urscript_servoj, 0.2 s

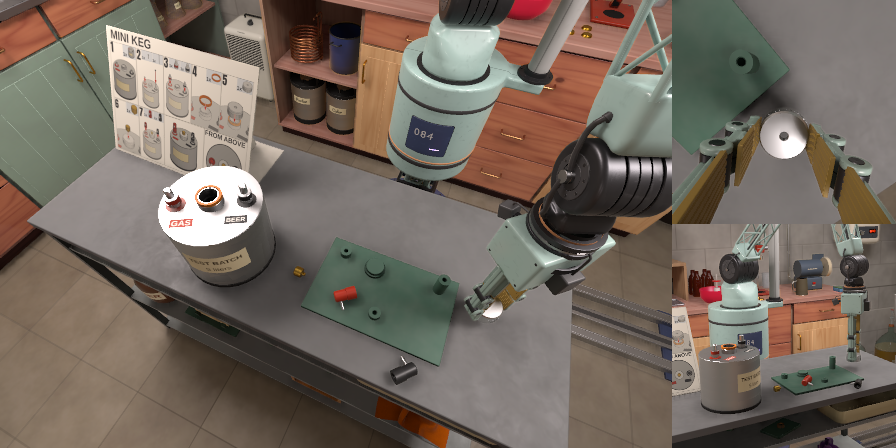R joints -22 38 124 0 16 -20, 620 234 69, 3 1 -100, -67 75 -1, 55. Torso joints 153. Camera 960 50 671, -53 -22 -82, -40 92 1
servoj([-0.3766, 0.6718, 2.1622, 0.0025, 0.2797, -0.3536])
rq_move(175)
set_torso([0.153])

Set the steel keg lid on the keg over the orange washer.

servoj([-0.3328, 0.6050, 2.1807, 0.0006, 0.3088, -0.4655])
rq_move(188)
